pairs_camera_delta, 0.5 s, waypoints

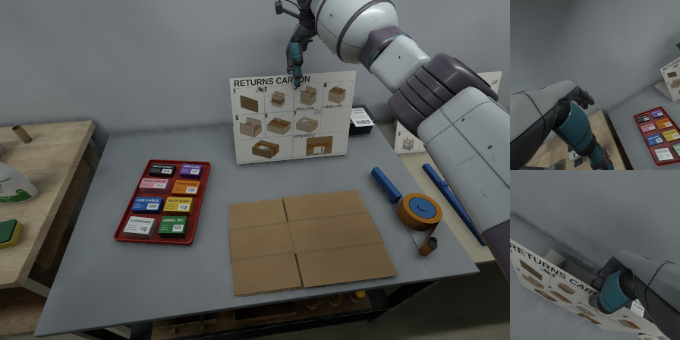R 136 -293 829, 6 94 33, -10 -32 94, 0, tips 22 49 153, 30 66 154, 7 67 154. L -476 -244 310, 0 66 75, 13 74 -66, 119, tips 21 14 152, 30 -130 154, 6 -130 154. Base. Head -8 49. Camera 754, 0 -66 -75

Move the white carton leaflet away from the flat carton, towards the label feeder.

R: position x=-3 y=+2 z=+24 rotation rx=+0.1 ry=+0.0 rz=-0.1 grip=+1 thumb thumb_x=+3 thumb_y=+28 thumb_z=-13 index index_x=-1 index_y=-18 index_z=-8 middle middle_x=+0 middle_y=-9 middle_z=-4 | L: position x=-1 y=+0 z=+1 rotation rx=+0.0 ry=+0.0 rz=+0.0 | base forward=+0 left=+0 turn_left=+0.0
